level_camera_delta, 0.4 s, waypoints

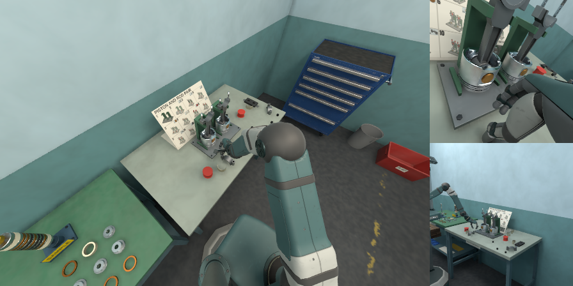R 41 763 477, -27 96 4, 10 -2 99, 24, tips 14 27 124, 25 66 126, 6 66 126. Base. Head 40 55. Camera 842, 0 82 57, 100 0 0

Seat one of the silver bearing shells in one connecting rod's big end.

R500497476479427450498t501501500i499499499m500499499 B500500500
